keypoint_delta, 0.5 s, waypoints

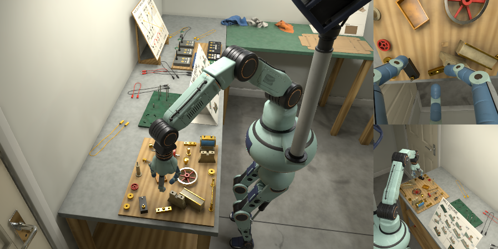R -58 870 686, -1 100 0, 76 0 -65, 56, tips 0 -58 146, 21 12 147, -21 12 147. Base. Camera 1853, 2 65 76, 100 -3 0

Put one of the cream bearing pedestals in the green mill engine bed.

R510504498542500520458500480t500500500i500500500m500500500 B499500500
